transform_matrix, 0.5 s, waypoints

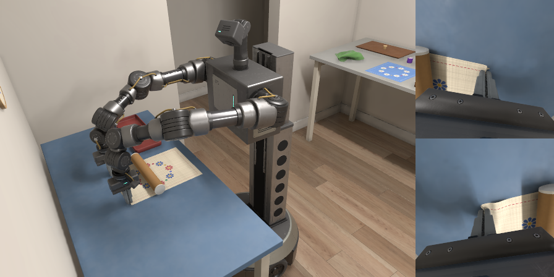R 664 -113 13, 0 0 -100, -100 -8 0, 2. L 647 104 13, 0 0 -100, 100 8 0, 2. Base. Camera 754 1149 923, -35 -76 -54, -89 45 -7
right matrix: 0.080 -0.997 0.002 0.664 -0.997 -0.080 0.001 -0.113 -0.001 -0.003 -1.000 0.013; gripper: 0.002
left matrix: -0.078 0.997 0.000 0.647 0.997 0.078 -0.002 0.104 -0.002 0.000 -1.000 0.013; gripper: 0.002
base: 0.000 0.000 0.000

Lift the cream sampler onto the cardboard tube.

right matrix: 0.080 -0.997 0.000 0.663 -0.997 -0.080 0.002 -0.113 -0.002 0.000 -1.000 0.013; gripper: 0.000
left matrix: -0.079 0.997 -0.001 0.645 0.997 0.079 -0.001 0.103 -0.001 -0.002 -1.000 0.013; gripper: 0.000
base: 0.000 0.000 -0.001
